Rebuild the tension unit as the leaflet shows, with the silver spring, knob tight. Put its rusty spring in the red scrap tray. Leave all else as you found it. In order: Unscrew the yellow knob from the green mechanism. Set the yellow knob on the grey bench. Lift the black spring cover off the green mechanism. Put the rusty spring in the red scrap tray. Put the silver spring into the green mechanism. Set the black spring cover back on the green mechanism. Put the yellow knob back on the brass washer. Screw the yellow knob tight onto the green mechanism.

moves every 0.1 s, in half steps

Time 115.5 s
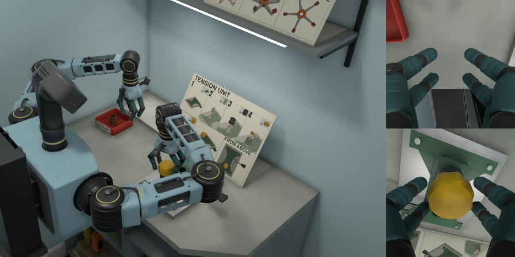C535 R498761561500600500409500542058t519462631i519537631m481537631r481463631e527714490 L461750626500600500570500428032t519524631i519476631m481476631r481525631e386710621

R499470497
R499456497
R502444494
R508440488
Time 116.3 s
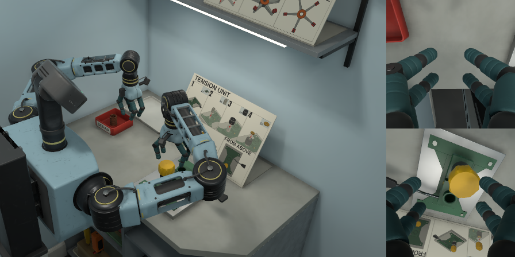C535 R504746555500600500409500542069t519457631i519542631m481543631r481458631e529708484 L461750626500600500570500428032t519524631i519476631m481476631r481525631e386710621

R571482427e515478416
R564486432e511484423
R549490448
R532494466
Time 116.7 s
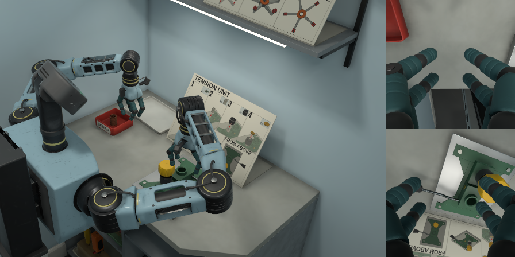C535 R516743543499600501409499542069t519457631i519542631m481543631r481458631e531706470 L461750625500600500570500428032t519524631i519476631m481476631r481525631e386711621

R517496482
hold
hold
hold
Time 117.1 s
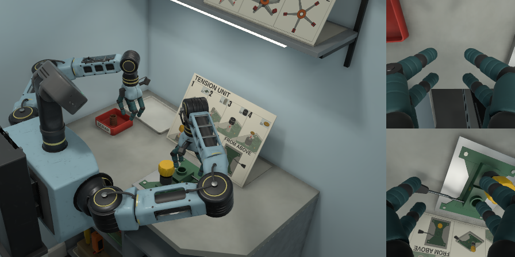C535 R518743541499600500409499542069t519457631i519542631m481543631r481458631e531706468 L461750626500600500570500428032t519524631i519476631m481476631r481525631e386711621

hold
hold
hold
hold
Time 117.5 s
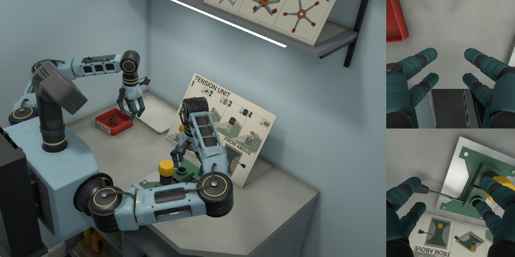C535 R518743541500600500409500542069t519457631i519542631m481543631r481458631e531706468 L461750626500600500570500428032t519524631i519476631m481476631r481525631e386711621

hold
hold
hold
hold
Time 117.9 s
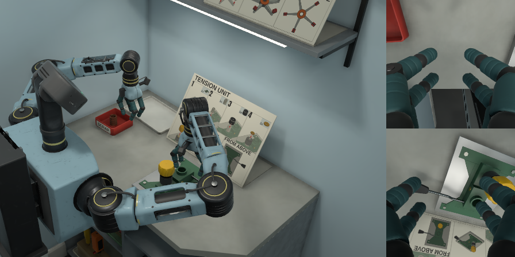C535 R518743541500600500409500542069t519457631i519542631m481543631r481458631e531706468 L461750626500600500570500428032t519524631i519476631m481476631r481525631e386711621

done
